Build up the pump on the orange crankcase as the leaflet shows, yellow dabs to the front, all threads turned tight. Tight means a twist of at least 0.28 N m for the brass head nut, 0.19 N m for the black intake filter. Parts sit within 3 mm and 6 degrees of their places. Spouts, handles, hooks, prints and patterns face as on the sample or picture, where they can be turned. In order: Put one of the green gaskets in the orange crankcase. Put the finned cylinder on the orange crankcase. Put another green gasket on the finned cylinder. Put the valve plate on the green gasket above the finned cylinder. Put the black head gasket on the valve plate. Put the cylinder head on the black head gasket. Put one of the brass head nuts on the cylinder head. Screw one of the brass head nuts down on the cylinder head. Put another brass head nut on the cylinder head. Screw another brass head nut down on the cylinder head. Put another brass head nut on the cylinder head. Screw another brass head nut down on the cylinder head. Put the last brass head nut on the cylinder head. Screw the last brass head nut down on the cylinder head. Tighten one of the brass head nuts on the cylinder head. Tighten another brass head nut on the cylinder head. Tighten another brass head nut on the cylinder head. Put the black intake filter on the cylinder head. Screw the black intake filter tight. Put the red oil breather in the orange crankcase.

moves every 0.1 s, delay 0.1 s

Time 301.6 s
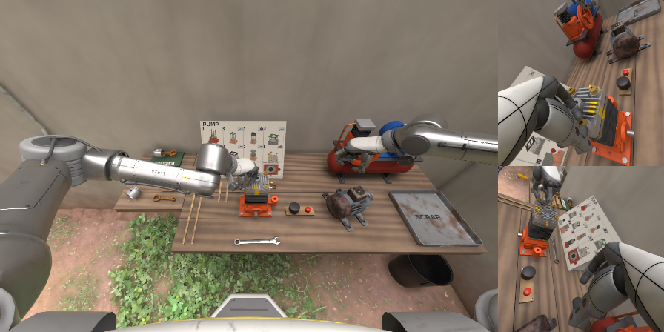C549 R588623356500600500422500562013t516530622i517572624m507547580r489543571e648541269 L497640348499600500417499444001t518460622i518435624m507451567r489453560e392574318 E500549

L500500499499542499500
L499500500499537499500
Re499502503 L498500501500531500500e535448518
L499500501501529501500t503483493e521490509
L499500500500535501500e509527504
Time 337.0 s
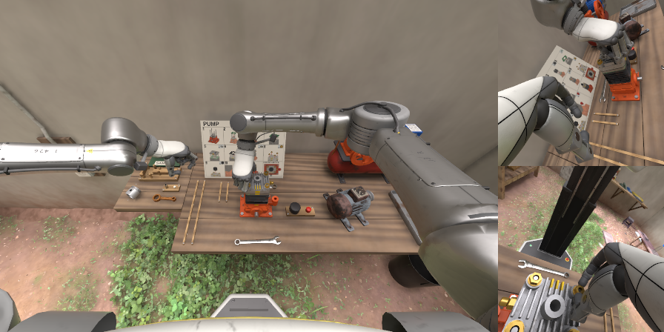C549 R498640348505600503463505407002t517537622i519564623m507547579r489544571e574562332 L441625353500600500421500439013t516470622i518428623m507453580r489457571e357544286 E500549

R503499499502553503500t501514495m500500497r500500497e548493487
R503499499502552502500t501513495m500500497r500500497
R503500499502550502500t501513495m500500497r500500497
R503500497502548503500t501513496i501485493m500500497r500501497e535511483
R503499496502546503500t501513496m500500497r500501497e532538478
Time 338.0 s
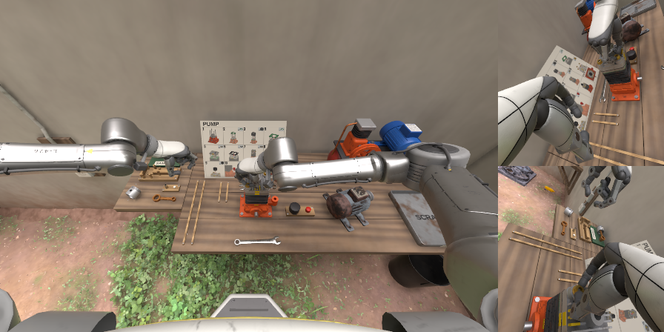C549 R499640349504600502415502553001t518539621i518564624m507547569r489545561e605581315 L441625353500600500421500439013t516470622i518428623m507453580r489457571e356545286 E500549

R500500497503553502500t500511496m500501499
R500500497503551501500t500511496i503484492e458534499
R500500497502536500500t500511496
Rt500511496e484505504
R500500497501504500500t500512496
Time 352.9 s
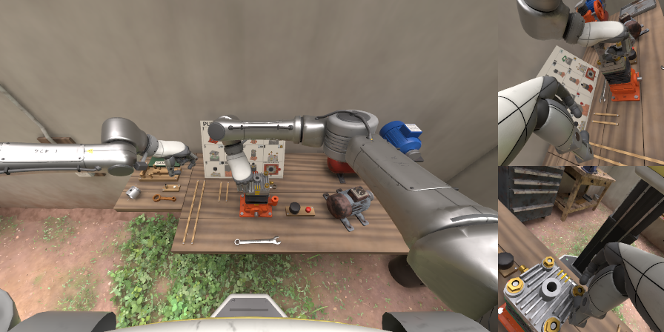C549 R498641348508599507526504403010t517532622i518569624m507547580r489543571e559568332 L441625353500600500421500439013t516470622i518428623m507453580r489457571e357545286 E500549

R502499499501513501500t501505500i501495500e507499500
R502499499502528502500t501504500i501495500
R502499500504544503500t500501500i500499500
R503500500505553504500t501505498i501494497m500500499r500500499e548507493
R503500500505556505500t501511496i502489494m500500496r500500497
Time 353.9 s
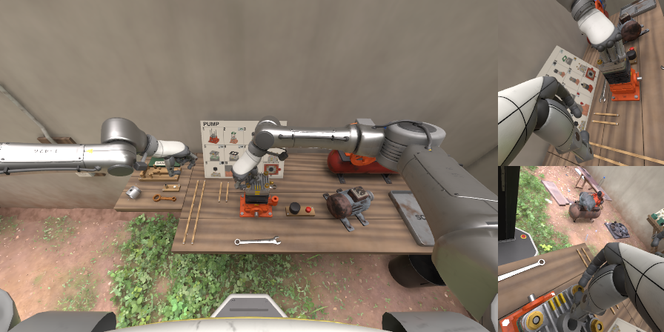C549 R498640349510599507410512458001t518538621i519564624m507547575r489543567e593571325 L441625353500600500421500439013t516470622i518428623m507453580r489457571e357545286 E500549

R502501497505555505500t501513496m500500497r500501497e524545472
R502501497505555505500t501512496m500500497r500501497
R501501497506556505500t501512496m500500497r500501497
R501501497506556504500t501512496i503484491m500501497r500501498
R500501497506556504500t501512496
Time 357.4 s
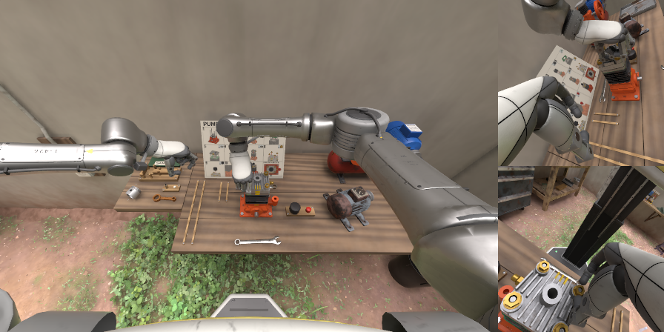C549 R498641348507599507515506401010t517532622i518569623m507547580r489543571e562567332 L441625353500600500421500439013t516470622i518428623m507453580r489457571e357544286 E500549

hold
hold
R501499499500503499500t500501500i500499500
R500499499500505500500t501504500i500495500
R500499498501507500500e502498500
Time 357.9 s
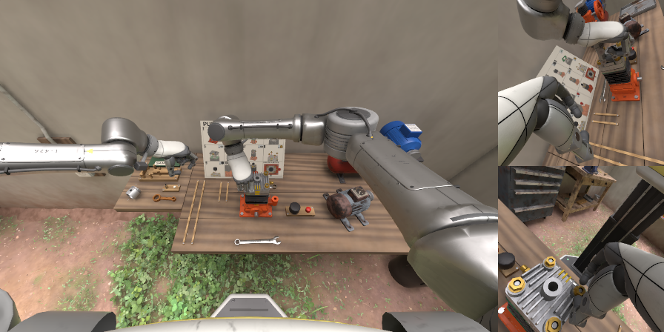C549 R498641348508599507526504404010t517532622i518569623m507547580r489543571e558566332 L441625353500600500421500439013t516470622i518428623m507453580r489457571e357545286 E500549

R501499498502511501500t501504500i500495500
R502499499503527502500t501504500i501495500
R502499500504544504500t501504500i500499500e536505497
R503500500504554505500t500504499i501495498m500500499
R503500500505556505500t501510496i502490495m500500497r500500497e552504491
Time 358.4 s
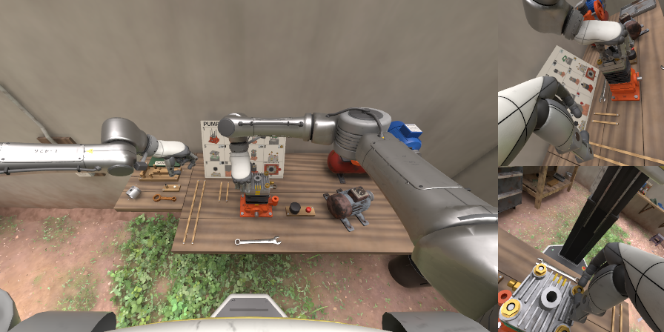C549 R498641348509599508489509401003t517536622i519564624m507547580r489543571e567567332 L441625353500600500421500439013t516470622i518428623m507453580r489457571e357545286 E500549

R503500500505556505500t501514494i502486492m500500496
R503500500505556505500t501513495i502486493r500500497
R503500500505556505500t501514495i502485493m500500497r500500497
R504501499505556505500t501513496m500500497r500500497
R503501498505556505500t501513496m500500497r500500497
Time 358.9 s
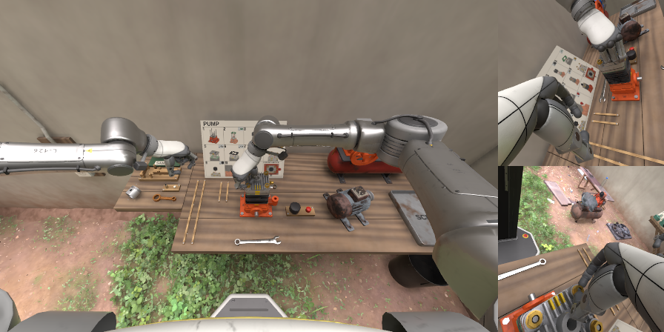C549 R498640349510599507411512456001t518538621i519564624m507547576r489543567e593568326 L441625353500600500421500439013t516470622i518428623m507453580r489457571e357544286 E500549

R503501497505555506500t501512496m500500497r500501497
R502501497506555506500t501512496m500500497r500501497
R502501497506556505500t501512496m500500497r500501497
R501501497506557504500t500512496m500500497r500501498
R500501497506556504500t500512496m500501498r500501498
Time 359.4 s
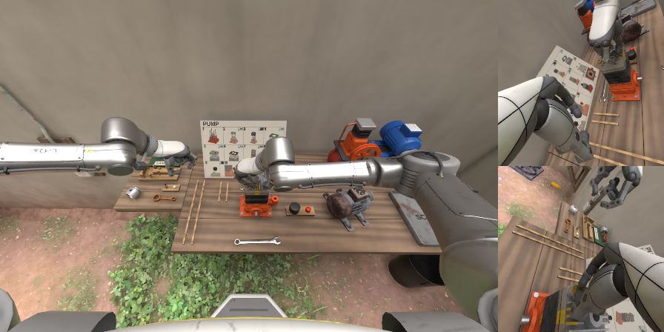C549 R499640349509599506413505550001t518539621i518564624m507547571r489544562e603587314 L441625353500600500421500439013t516470622i518428623m507453580r489457571e356544286 E500549

R500501497506556504500t500512496m500501498r500501499
R500501497505553504500t500512496i503485492m500501499r500502499
R500501498504535502500t501512496
R500502498t501512496
R501502498501503499500t501513495
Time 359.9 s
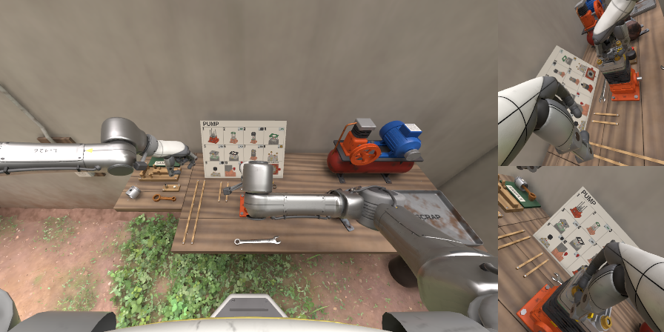C549 R499640349508599507482495598001t518538622i519563623m507548568r489547560e586610307 L441625354500600500421500439013t516470622i518428623m507453580r489457571e357544286 E500549

Rt501513495
Rt501513496
R500502498499500500500t500510497i502489495
R501502499496499504500t500503499i501496498
R501501499493499508500t500499500i500501500
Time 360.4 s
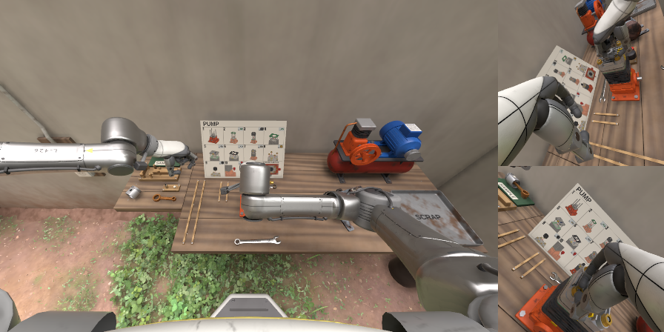C549 R499640349508600506485495599001t518538622i519563623m507548568r489547560e585611307 L441625354500600500421500439013t516470622i518428623m507453580r489457571e357544286 E500549

R501499499494497506500
R500497499498491502500t500499500i500501500
R500497499500475500500t500499500i500501500e525480505
R501499499500458500500t499497500i499503500
R503500499499449501500t499496500i499505500m500500501r500499501
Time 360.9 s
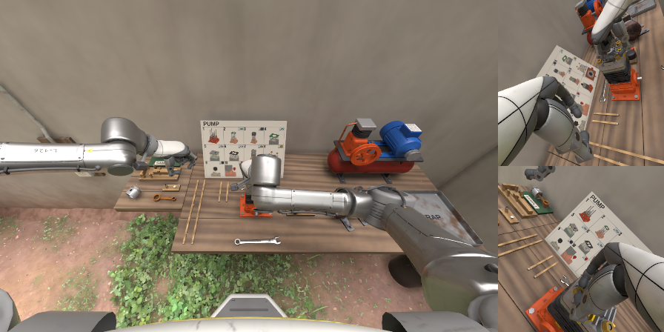C549 R499639348502600501462500593004t517537622i519565623m507548568r489547560e592608306 L441625354500600500421500439013t516470622i518428623m507453580r489457571e357544286 E500549

R503501500499446501500t499496500m500499506r500498505
R502500500499446501500m500498508r500497507
R500499500499450501500m500499508r500497507
R500498501500468502500m500500506r500499506
R501498501500487502500m500500502
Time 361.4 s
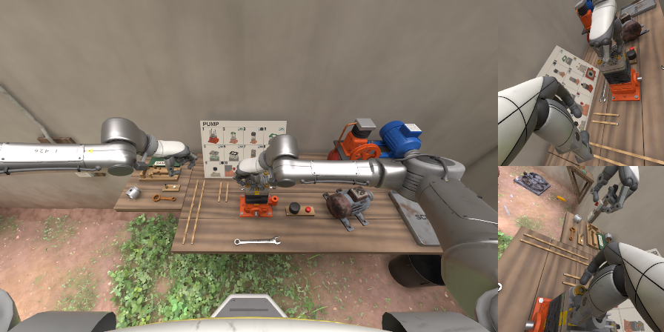C549 R498640348502600501404501528010t517532622i518570624m507546577r489543568e605585313 L441625354500600500421500439013t516470622i518428623m507453580r489457571e356544286 E500549

Rm500500502
Rm500500502r500500501
Rt500501500i500498500
R501500499500498500500t501504500i501495500
R500500499499496500500
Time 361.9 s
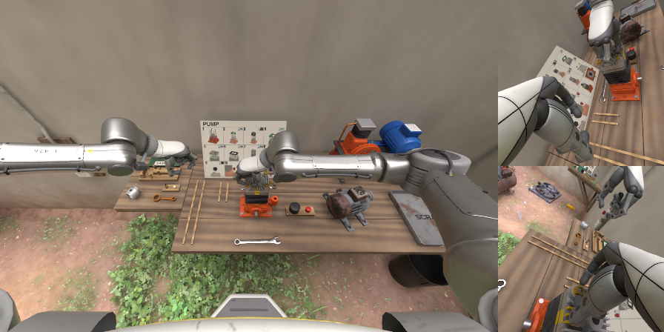C549 R499640349500600501403500523009t517533622i518569624m507546580r489544571e606582314 L441625353500600500421500439013t516470622i518428623m507453580r489457571e356544286 E500549

Rt501504500i501495500
Rt501504500i499500500
R501499498t501504501
R502499498500502500500t500505498i501493497
R501499498500506500500t502519492i504479489m500500497r500500498
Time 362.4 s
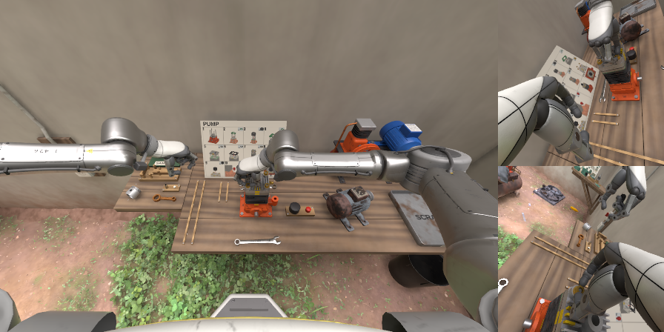C549 R499640348500600500402500520003t518538623i518566624m507547580r489544571e606580315 L441625353500600500421500439013t516470622i518428623m507453580r489457571e357544286 E500549

R501499499500509500500t504531483i507468479r500500497
R501499498501514500500t504534481i507467475m500500496r500500497
R501499498501517500500t505535480i506467475m500500497r500500497
R501499498500519501500t505535480m500500497r500500497
R501500498500519501500t505535480m500500497r500500497e497517493
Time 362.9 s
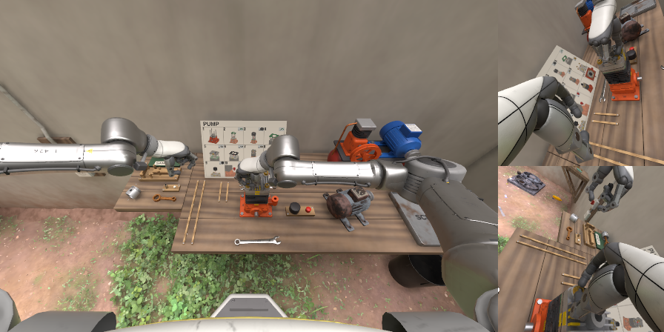C549 R499640348501600500409500541000t518539622i520564623m507547575r489544567e606586312 L441625353500600500421500439013t516470622i518428623m507453580r489457571e357544286 E500549

R501500498500519500500t505535479m500500497r500501497
R501500498500519500500t505535479m500500497r500501497
R500500498500519500500t505535479m500500497r500501497
R500500499500519500500t505534479m500500497
R500500498500519500500t505535479m500501497r500501498
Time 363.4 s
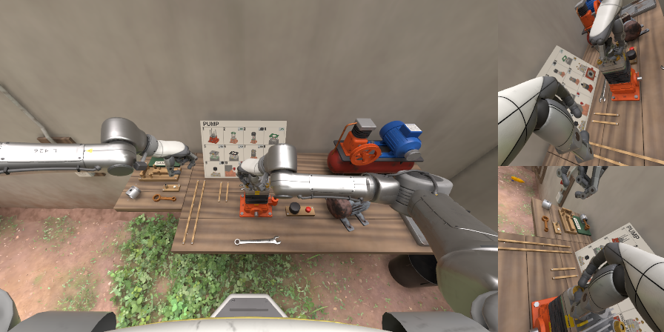C549 R499640348500600500427500569000t518540622i520564623m507547571r489545562e604595309 L441625354500600500421500439013t516470622i518428623m507453580r489457571e357544286 E500549

R501500498500519500500t505535479
R500500498500520500500t505535479m500501499r500501499
R500500499500520499500t505534479m500501499r500501499
R500500499500519499500t505535479
R501500499501519500500t505535479
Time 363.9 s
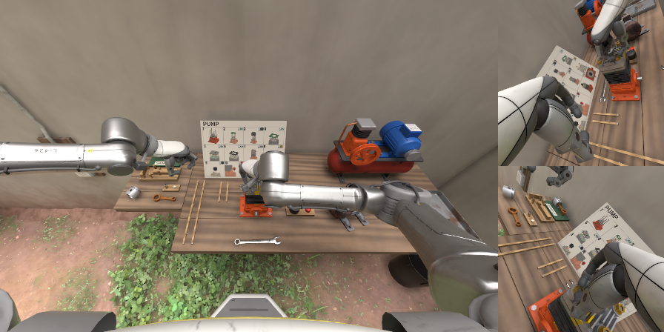C549 R499640348500600499454501589001t518539622i520564623m507548568r489546560e597604307 L441625354500600500421500439013t516470622i518428623m507453580r489457571e357544286 E500549

R501500499501520500500t505535479
R501500499500520500500t505535479
R500500499500520500500t505535479e479510500
R500500499500520500500t505535479
R500500499500520499500t505535479
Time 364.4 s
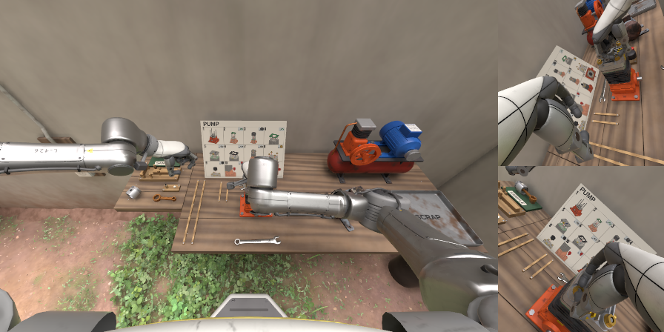C549 R499640348500600500485500599001t518539622i520564624m507549568r489546560e589610305 L441625354500600500421500439013t516470622i518428623m507453580r489457571e357545286 E500549

R501500499500519499500t505535479
R501500499500512500500t505535479
Rt505535479
R500500499500502500500t505535479
Rt505535478
